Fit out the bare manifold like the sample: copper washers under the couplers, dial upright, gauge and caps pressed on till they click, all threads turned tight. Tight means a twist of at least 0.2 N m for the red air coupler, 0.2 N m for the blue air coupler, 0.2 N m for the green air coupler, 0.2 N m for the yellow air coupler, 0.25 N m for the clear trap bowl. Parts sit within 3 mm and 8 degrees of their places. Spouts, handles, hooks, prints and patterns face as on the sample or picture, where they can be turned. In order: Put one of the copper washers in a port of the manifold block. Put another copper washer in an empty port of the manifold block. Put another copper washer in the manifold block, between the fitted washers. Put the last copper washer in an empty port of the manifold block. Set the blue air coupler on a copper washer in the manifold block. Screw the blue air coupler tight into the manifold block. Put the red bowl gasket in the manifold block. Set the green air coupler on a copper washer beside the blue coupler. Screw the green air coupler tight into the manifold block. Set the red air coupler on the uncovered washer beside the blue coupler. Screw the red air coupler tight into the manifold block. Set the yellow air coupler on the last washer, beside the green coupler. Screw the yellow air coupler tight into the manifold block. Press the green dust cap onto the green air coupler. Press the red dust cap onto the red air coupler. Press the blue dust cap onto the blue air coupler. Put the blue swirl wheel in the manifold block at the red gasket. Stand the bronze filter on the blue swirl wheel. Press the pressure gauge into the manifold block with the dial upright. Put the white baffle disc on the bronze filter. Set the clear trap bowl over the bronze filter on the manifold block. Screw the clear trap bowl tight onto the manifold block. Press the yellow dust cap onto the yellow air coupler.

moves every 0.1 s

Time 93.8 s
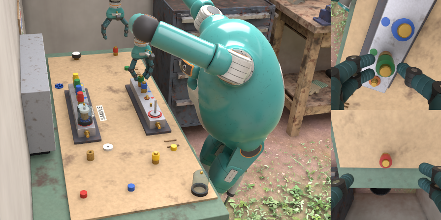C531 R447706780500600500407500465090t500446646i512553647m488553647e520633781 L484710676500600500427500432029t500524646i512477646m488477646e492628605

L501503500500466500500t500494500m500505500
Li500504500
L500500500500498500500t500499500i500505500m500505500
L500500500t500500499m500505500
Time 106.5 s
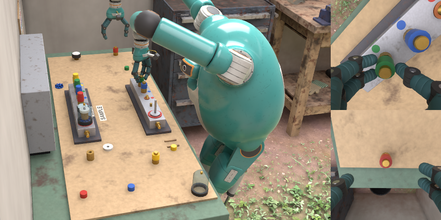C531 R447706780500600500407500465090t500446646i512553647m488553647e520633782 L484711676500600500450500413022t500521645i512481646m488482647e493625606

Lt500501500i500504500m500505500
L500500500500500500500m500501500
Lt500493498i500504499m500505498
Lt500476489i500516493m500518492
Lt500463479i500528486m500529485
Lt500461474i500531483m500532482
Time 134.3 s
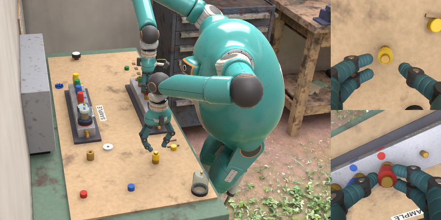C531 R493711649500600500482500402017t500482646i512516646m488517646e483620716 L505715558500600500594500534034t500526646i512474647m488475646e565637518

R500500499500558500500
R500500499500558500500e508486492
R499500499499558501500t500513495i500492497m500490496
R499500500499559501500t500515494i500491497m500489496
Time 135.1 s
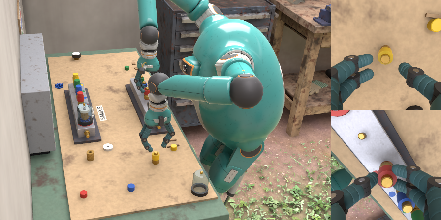C531 R494711648500600500406500534017t500482646i512516646m488517646e490608709 L505715558500600500594500534034t500526646i512474647m488475646e565637518

R499500500499555500500
R499500500500535500500e509489493
hold
R500500501
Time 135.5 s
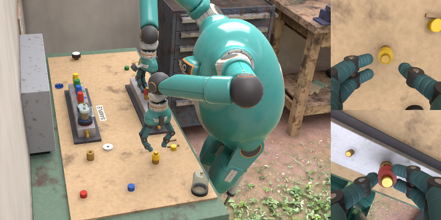C531 R493711648500600500428500569017t500482646i512516646m488517647e494604706 L505715558500600500594500534034t500526646i512474647m488475646e565636518

R500500501500500500500
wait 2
R500499501t500512495i500492497m500491497
R500498501500496500500t500504499i500497499m500497499
R500497501501476500500t500499500i500501500m500501500
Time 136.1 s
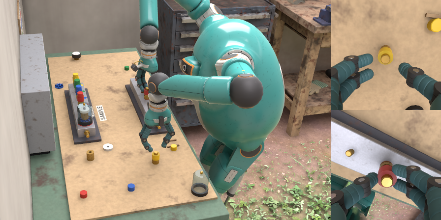C531 R493710648500600500427500568018t500481646i512517646m488517647e494604706 L505715558500600500594500534034t500526646i512474647m488475646e565637518

R500496501501454500500t500498500i500502500m500502500
R500496501500444500500t500497500i500503500m500504500e489514511
R500499501500442500500t500497500i500504500m500505500e489514510
R500500500501441499500t500497499i500504500
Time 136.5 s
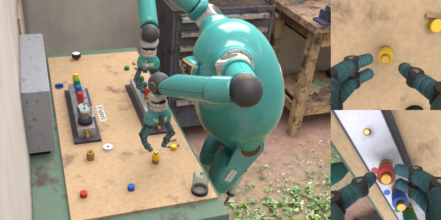C531 R493709649500600500400500498025t500478646i512520647m488521647e489609711 L505715558500600500594500534034t500526646i512474647m488475646e565636518

R500500500501442499500e489517507
R499500500500442500500
R500500500500442500500i500501500e492513507
R500500500501441500500
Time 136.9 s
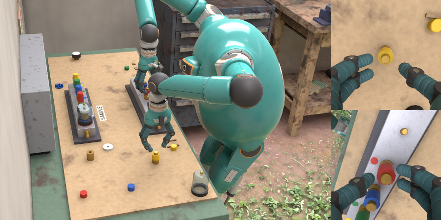C531 R493709649500600500437500422030t500476645i512522647m488523647e485616715 L505715558500600500594500534034t500526646i512474647m488475646e565637518

R500500500501442500500e493513504
R499501500501442499500e494512503
R499500500501441499500
R500500500500442500500e495511504
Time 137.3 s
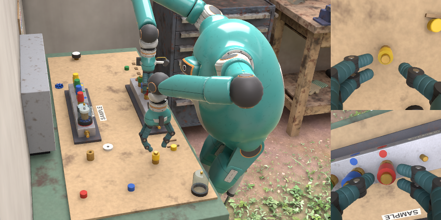C531 R493709649500600500519500402030t500476645i512523647m488523647e482622717 L505715558500600500594500534034t500526646i512474647m488475646e565637518

R500501500500442500500
R500500500501442500500e495511503
R499500499501441500500
R500500499501441500500e496510502
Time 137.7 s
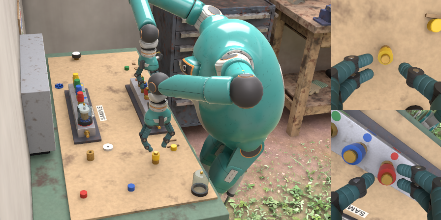C531 R493709649500600500588500452030t500476645i512523647m488523647e480627719 L505715558500600500594500534034t500526646i512474647m488475646e565637518

R500500500500442499500
R500500500500441499500e497509503
R500501499501441500500
R500500499501442500500e497508500
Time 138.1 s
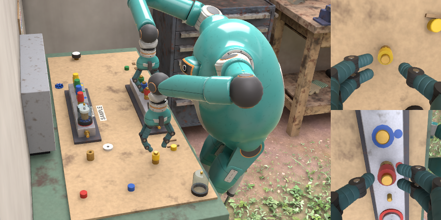C531 R493709649500600500593500536030t500476645i512523647m488523647e478631719 L505715558500600500594500534034t500526646i512474647m488475646e565637518

R501500499500442500500
R501502500500441500500e497510502
R501504500501445500500t500504500i500496500m500495500
R500504500501466500500i500495500m500494500
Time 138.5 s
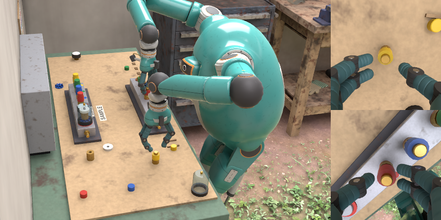C531 R493710648500600500534500594029t500476645i512522647m488522647e477636720 L505715558500600500594500534034t500526646i512474647m488475646e565637518

R500501500500488500500t500504500i500495500
R500500500t500504500i500495500m500494500
Rt500504500i500495500m500494500
Rt500499500i500498500m500499499
Rt500516493i500488495m500487494
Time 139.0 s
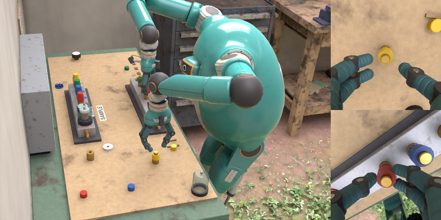C531 R493710648500600500524500597020t500479646i512517647m488517647e477637720 L505715558500600500594500534034t500526646i512474647m488475646e565637518

Rt500531484i500476489m500475488
R500500500500504500500t500541473i500468482m500467482
R500499500500523500500t500539474e502493499
R500499500499543500500t500539474i500468483m500467482
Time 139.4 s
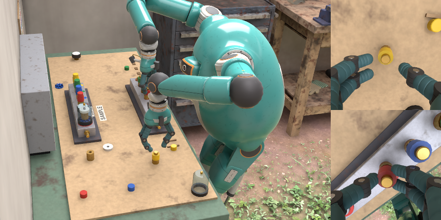C531 R493711648500600500546500589016t500483644i512515646m488515646e477636720 L505715558500600500594500534034t500526646i512474647m488475646e565637518

R500499500499553500500
R500499500499555500500t500538475e503490499
R500499500500555500500
R500499500500555501500
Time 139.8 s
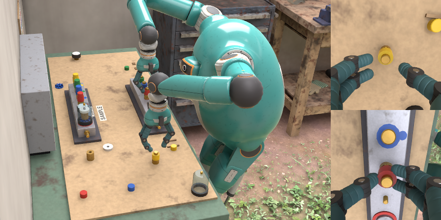C531 R493711649501600500596499527016t500483644i512515646m488515646e478632719 L505715558500600500594500534034t500526646i512474647m488475646e565637518

R500499500499555501500e503490499
R500499500499556501500
R500499500499556501500
R500499500499555501500e504490498
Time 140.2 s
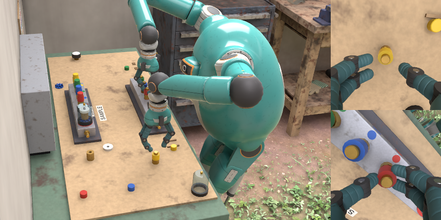C531 R493711649500600500585500447016t500483644i512515646m488515646e479629719 L505715558500600500594500534034t500526646i512474647m488475646e565637518

R500499500500556500500
R500499500500555500500e505488496
R500499500500555501500
R500499500500556501500e506487495
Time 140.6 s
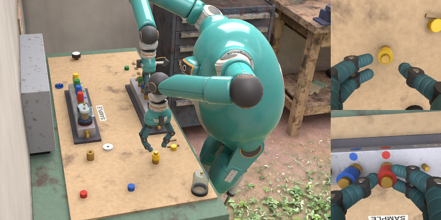C531 R493711649500600500519500402016t500483644i512515646m488515646e481624717 L505715558500600500594500534034t500526646i512474647m488475646e565637518

R500499500500555501500
R500499500500555501500e506487496
R500499499499555500500
R500499499500556500500e506488495
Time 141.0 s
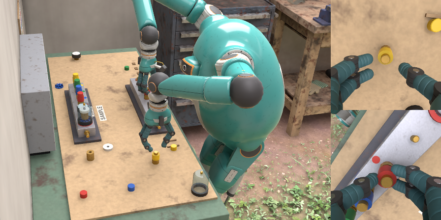C531 R493711649500600500441500419015t500482644i512515646m488515646e483620716 L505715558500600500594500534034t500526646i512474647m488475646e565637518

R500499500500556500500
R500499499500555501500e508485494
R499499500500555501500
R499499500500556500500e510484492
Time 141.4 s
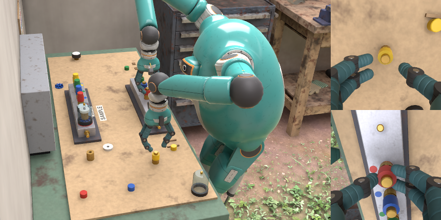C531 R494711649500600500402500478015t500482644i512515646m488515646e486614713 L505715558500600500594500534034t500526646i512474647m488475646e565637518

R499499500500556500500
R499499500500552500500
R499499500500534500500
hold
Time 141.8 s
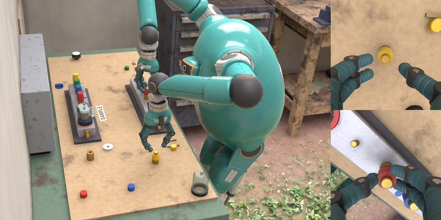C531 R493711648500600500411500546015t500482644i512513646m488516646e489609710 L505715558500600500594500534034t500526646i512474647m488475646e565637518

R500499501500503500500
Ri500472484
Rt500531483i500478489m500473488 L500502500
Rt500511496i500492497m500490497 L500510501
Rt500499500i500501500m500501500 L500519502
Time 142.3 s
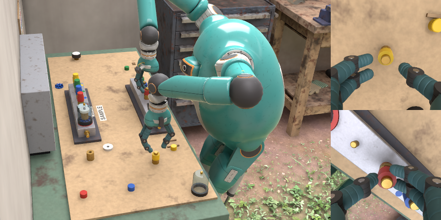C531 R493711648500600500411500546016t500482644i512513646m488517647e489609709 L505717558500600500594500534034t500526646i512474647m488475646e564637518

Rt500498500i500502500m500502500 L500521502
R501498502t500501500i500500499m500499500 L500517501t500495500i500505500m500503501
R501488502t500500499i500501500m500500499 L499509500t500494500i500506500m500504501
R500476504t500496500i500506500m500505500e508489511 Lt500494499i500506499m500505500
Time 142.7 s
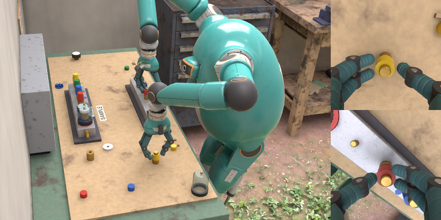C531 R493709648500600500412500547021t500479645i512516646m488518647e490608711 L505724559500600500594500533028t500523646i512478647m488477647e561639517

R494466516500496500500t500494500i500508500e510486530 Lt500494500i500506500m500506500
R487463532500492500500t500496501i500507500m500505500e510490548 Lt500494500i500506500m500506500
R480470546500489499500e509499559 Lt500498500i500505500m500506500
R477478553500486499500e511505563 Lt500497499i500502499m500502499
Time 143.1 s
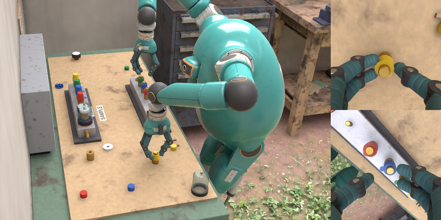C531 R489694661500600499407500538031t500475645i512523646m488523647e496604729 L505724559500600500594500534020t500519646i512482647m488482648e561639517

R475486557501485500500 Lt500493497i500504498m500505498
R475489557501485500500 Lt500488495i500506497m500507497
R475492557501485500500 Lt500488495i500508497m500508497
R474492558501484500500 Lt500488496i500509497m500509497
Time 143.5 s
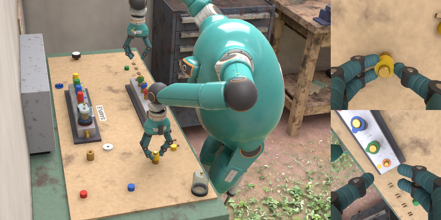C531 R479689686500600499401500516032t500475645i512524646m488524647e503611755 L505724559500600500594500534018t500518645i512483646m488482647e561639517

R475493558501485500500e524517543
R475493557501485500500e523516535
R474493557500485500500e523517532
R474493557500484500500e521517527
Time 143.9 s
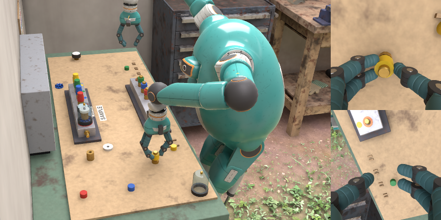C531 R469686712500600499400500494032t500475645i512524646m488524647e515619772 L505724559500600500594500533018t500518645i512483646m488482647e561639517

R475496556501485500500e518516522
R476498553501486500500e514513516
R481501541501489501500e510508510
R488506528501493501500e506505506
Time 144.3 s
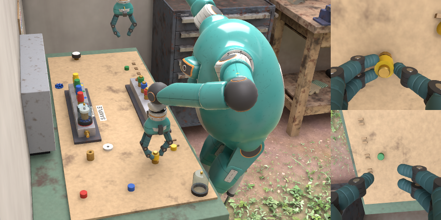C531 R460685735501600499403500474032t500475645i512524646m488524647e521625779 L505724559500600500594500534018t500518645i512483646m488482647e561639517

R494504513
R498501504
hold
hold
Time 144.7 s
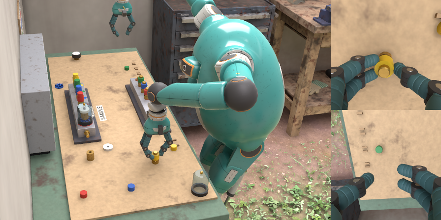C531 R459686739500600500404500472032t500475645i512524646m488524647e522625779 L505724559500600500594500533018t500518645i512483646m488482647e561639517

L500490500
L500479503500498500500
L498469513500490500500
L495464525500481500500
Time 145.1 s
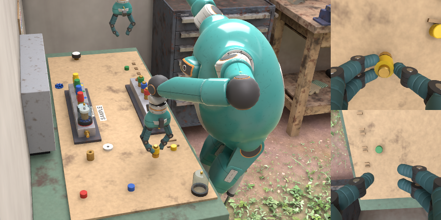C531 R459686739500600500404500472032t500475645i512524646m488524647e522625779 L504716561500600500592500540018t500518645i512483646m488482647e562638518

L491468536500470500500
L489476544500462500500e460500504
L488483547500458500500e450501508
L488486549500457500500e446502512
